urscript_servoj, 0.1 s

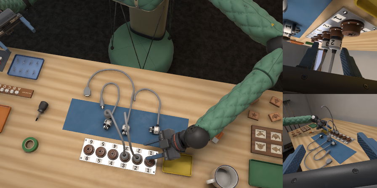R joints 33 43 -8 123 -77 56 -25, 692 -204 1083, 34 94 -7, 94 -34 0, 110. L joints 81 69 -88 96 127 -39 129, 858 392 868, 45 -70 -55, 84 54 0, 46. Torso joints 521. Camera 1019 432 1863, -35 -15 -93, -38 92 0
servoj([0.5728, 0.7446, -0.1369, 2.1395, -1.3425, 0.9849, -0.4341]) # right
rq_move(0) # right
servoj([1.4211, 1.2006, -1.5303, 1.6796, 2.2114, -0.6803, 2.2469]) # left
rq_move(148) # left
set_torso([0.521])

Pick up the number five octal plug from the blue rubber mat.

servoj([0.5720, 0.7452, -0.1361, 2.1399, -1.3418, 0.9851, -0.4346]) # right
servoj([1.5276, 1.1967, -1.5999, 1.7146, 2.0372, -0.8171, 2.4194]) # left
